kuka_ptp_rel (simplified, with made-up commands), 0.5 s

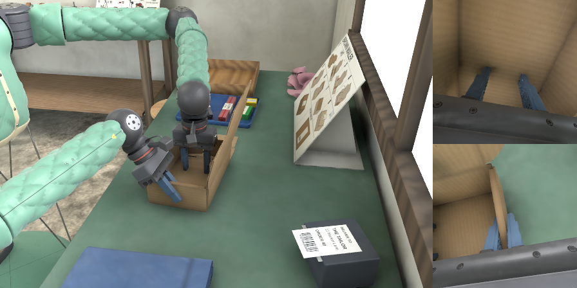R joints 71 45 -79 122 42 -85 76, 755 -125 36, 58 -1 -81, -1 -100 0, 9. L joints 88 31 -96 103 86 -83 -18, 752 35 15, 0 -1 -100, -100 1 0, 49. Torso joints 542. Base. Camera 1055 -877 650, -22 83 -51, 97 25 -1

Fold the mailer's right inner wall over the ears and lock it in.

R: PTP_REL {A1 -1.26, A2 -0.27, A3 -0.50, A4 -0.82, A5 -1.27, A6 0.79, A7 -0.02}
R: GRIP(6.8)
L: PTP_REL {A1 -0.04, A2 -0.04, A3 0.00, A4 -0.17, A5 0.05, A6 0.01, A7 -0.14}
L: GRIP(49.3)
